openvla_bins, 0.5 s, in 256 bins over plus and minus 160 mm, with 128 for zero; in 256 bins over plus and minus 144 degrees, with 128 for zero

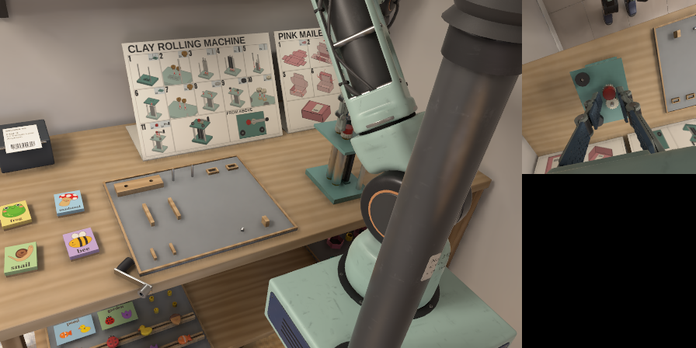R 208 -127 1086, -9 82 57, -90 18 -40, 31. Base. Camera 698, 9 -82 -57

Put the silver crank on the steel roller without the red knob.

83 134 87 134 114 122 47 128 128 128
